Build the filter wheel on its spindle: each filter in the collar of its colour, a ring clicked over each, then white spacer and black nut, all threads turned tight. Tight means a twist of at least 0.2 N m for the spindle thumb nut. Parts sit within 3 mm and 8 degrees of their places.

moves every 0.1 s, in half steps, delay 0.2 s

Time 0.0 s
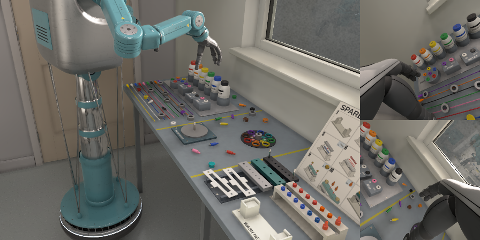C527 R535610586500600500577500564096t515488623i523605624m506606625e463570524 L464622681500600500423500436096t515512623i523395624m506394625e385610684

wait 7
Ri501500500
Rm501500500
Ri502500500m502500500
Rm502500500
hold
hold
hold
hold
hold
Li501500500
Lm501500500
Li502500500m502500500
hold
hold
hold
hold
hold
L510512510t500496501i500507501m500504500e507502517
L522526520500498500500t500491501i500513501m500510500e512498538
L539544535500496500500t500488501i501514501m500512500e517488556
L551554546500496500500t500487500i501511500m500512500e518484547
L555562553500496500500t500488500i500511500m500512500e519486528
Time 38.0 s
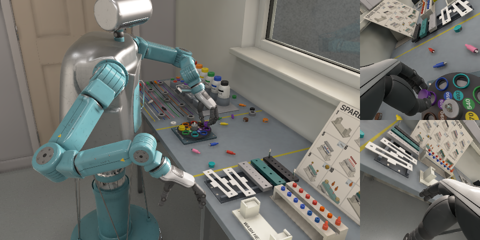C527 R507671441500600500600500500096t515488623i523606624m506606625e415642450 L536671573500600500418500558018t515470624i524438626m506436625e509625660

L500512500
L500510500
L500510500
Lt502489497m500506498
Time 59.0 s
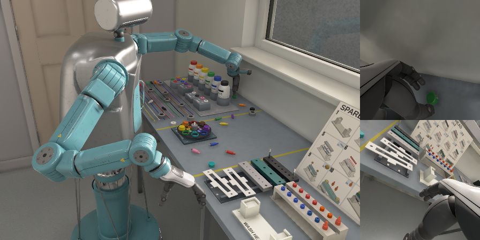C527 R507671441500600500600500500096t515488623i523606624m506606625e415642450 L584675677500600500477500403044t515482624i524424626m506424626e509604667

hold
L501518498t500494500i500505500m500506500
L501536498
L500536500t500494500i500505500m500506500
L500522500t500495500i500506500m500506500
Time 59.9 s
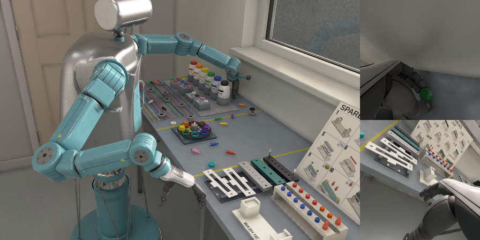C527 R507671441500600500600500500096t515488623i523606624m506606625e415642450 L584681677500600500477500403026t515474624i524432626m506433626e510608665

Lt500500499i500504500m500501500
Lt500495498i499502499m500502498
Lt501490497i499503498m500504497
Lt501486497i499505498m500505498
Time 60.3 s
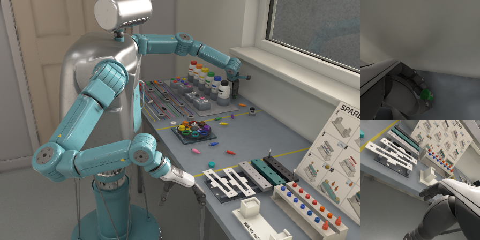C527 R507671441500600500600500500096t515488623i523606624m506606625e415642450 L584681677500600500477500403020t515473625i524437626m506438626e510608665

Lt501488497m500505498
hold
hold
L503484492
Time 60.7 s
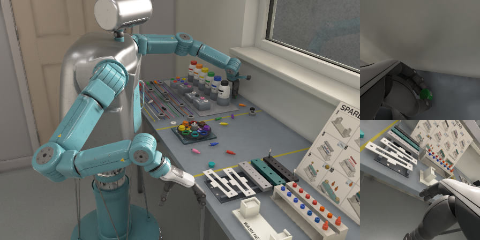C527 R507671441500600500600500500096t515488623i523606624m506606625e415642450 L584681677500600500477500403018t515471624i524437625m506438625e510608665

L508470479502504501500e507480493
L519472445504512501500e516480477
L525482412507522500500e521486466
L511488393506530499500e515488479
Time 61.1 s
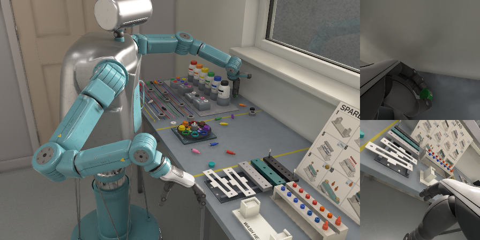C527 R507671441500600500600500500096t515488623i523606624m506606625e415642450 L585678675500600500476500403018t515470624i524437625m506438625e510606665

L490486395503534500500e505480496
L468484402502536501500e494476513
L455482407499538502500e488474521
L444480412499538502500e487476522
